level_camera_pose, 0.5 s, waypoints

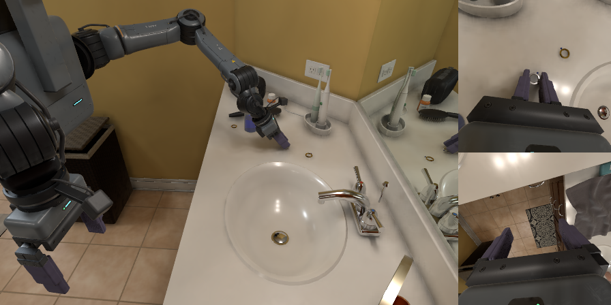R -244 374 270, 1 100 0, -15 0 -99, 94. L 183 583 875, 61 79 4, 7 0 -100, 22. Base. Camera 1515, -2 58 81, 100 3 0
R439593317501600500485500401094 L546646469561579504507500400022 B500500500

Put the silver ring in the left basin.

L546638468561579504507500400000
